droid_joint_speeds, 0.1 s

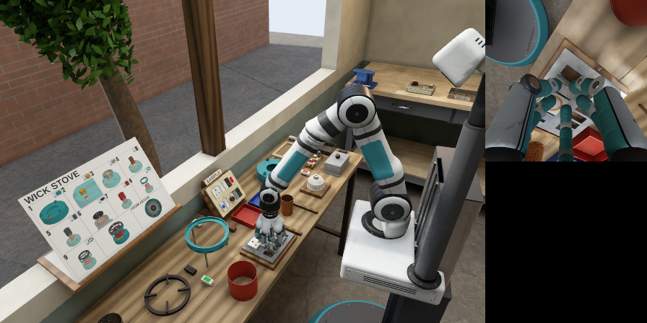R joints -12 18 131 0 31 42, 439 83 77, 0 0 -100, 87 -49 0, 31, tips 0 -23 148, 19 -6 146, 14 18 148, -14 19 148, -22 -8 148. Torso joints 663. Base. Camera 134 960 1056, 35 -76 -54, -92 -39 -5

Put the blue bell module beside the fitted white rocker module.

[0.00, -0.12, -0.03, -0.01, 0.16, -0.08, 0.72, 0.000, -0.034, 0.000, 0.033, -0.011, -0.001, 0.017, 0.029, 0.000, -0.018, 0.028, -0.001, -0.029, -0.007, -0.001, 0.001, 0.000, 0.000, 0.00]
